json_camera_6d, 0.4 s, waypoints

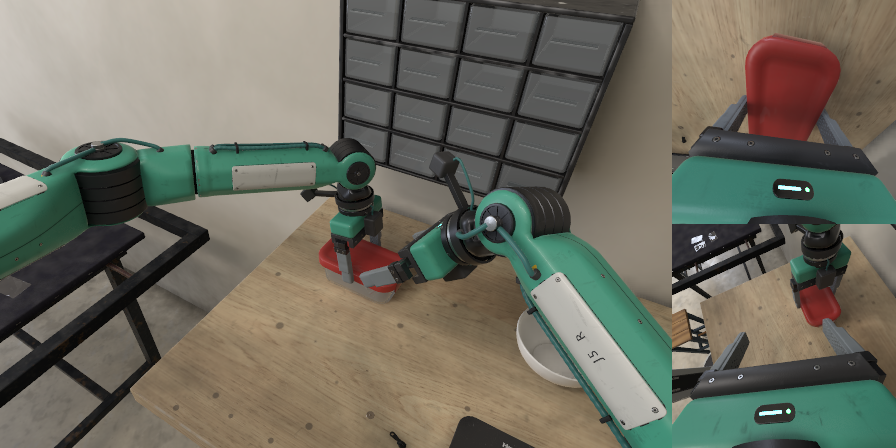R 88 48 625, -51 25 83, 70 -44 56, 110. L 51 70 850, 13 82 55, 54 -52 65, 97. Camera 650, 1 -78 -63
{"right": {"position": [0.088, 0.048, 0.625], "rotation": [-0.500, -0.865, -0.049, 0.703, -0.438, 0.560], "gripper": 0.110}, "left": {"position": [0.051, 0.070, 0.850], "rotation": [-0.829, -0.215, 0.517, 0.544, -0.525, 0.655], "gripper": 0.097}}

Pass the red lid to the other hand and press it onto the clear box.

{"right": {"position": [0.089, 0.048, 0.627], "rotation": [-0.500, -0.865, -0.049, 0.703, -0.438, 0.560], "gripper": 0.110}, "left": {"position": [0.052, 0.067, 0.848], "rotation": [-0.829, -0.215, 0.516, 0.544, -0.525, 0.655], "gripper": 0.086}}
